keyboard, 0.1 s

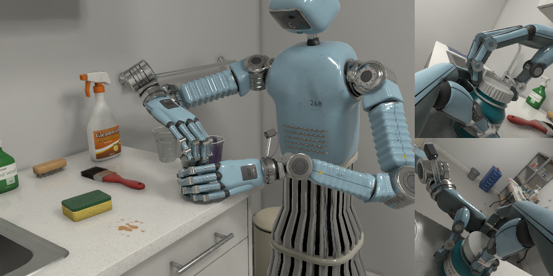R -56 329 1016, 1 100 0, 67 -1 -74, 52, tips 16 67 128, 24 136 127, 6 135 127, -11 130 123, -28 148 106. L -44 380 1014, -74 34 58, 66 19 73, 68, tips 16 -49 129, 25 -133 128, 6 -133 128, -11 -130 122, -27 -130 106. Camera 420, -1 27 96, 100 4 0

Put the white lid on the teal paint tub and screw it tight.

R> x15 L> x15
